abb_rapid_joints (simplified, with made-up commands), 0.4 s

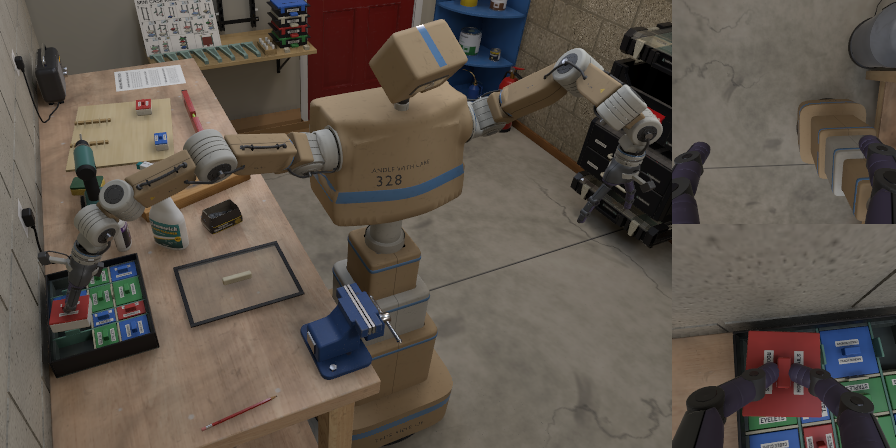R joints -38 127 -71 55 15 39 -52, 153 -891 1032, -8 -46 -89, -99 15 1, 6, tips 0 -12 145, 0 11 146. L joints 142 20 -145 68 -84 54 -153, 441 356 1148, 0 0 -100, 0 -100 0, 126, tips 0 75 146, 0 -74 147. Torso joints 501. Base. Camera 1159 -695 1965, -71 32 -63, 39 92 2
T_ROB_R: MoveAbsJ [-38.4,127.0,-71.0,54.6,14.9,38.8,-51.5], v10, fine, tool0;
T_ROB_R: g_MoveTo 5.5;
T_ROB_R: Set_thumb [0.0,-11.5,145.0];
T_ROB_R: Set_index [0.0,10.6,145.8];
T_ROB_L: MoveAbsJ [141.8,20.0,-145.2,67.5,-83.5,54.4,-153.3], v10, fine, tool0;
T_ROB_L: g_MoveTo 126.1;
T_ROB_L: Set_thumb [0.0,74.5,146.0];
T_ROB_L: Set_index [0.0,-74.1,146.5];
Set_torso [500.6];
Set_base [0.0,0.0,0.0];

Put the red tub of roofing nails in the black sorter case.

T_ROB_R: MoveAbsJ [-45.9,120.8,-63.4,46.5,17.5,36.9,-56.0], v150, fine, tool0;
T_ROB_R: g_MoveTo 0.0;
T_ROB_R: Set_thumb [0.0,9.2,134.2];
T_ROB_R: Set_index [0.0,-20.2,127.9];
T_ROB_L: MoveAbsJ [141.8,20.1,-145.2,67.6,-83.5,54.3,-153.3], v10, fine, tool0;
